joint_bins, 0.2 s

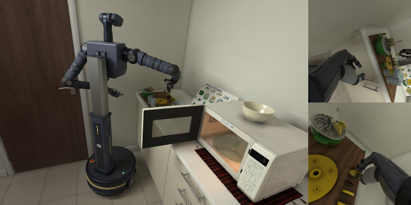R joints 7 78 -31 93 109 -32 -54, 468 -438 109, 11 0 -99, 76 64 8, 2, tips 15 38 124, 24 55 126, 7 56 125, -9 40 59, -21 40 54. L joints -40 18 -19 118 61 -30 39, 240 8 61, -1 -98 -18, -84 -9 53, 10, tips 15 -30 124, 15 -64 125, 6 -44 74, -10 -40 66, -22 -39 59. Torso joints 905. Base. Camera -1109 -837 701, 86 30 -41, 36 -93 6

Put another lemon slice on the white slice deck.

135 147 117 170 56 147 219 0 128 128 128 128 128 128 128 128 128 128 129 127 128 129 127 128 127 128 128 127 128 128 25 128 128 128 128 128 128 128 128 128 128 128 128 128 128 128 128 128 128 128
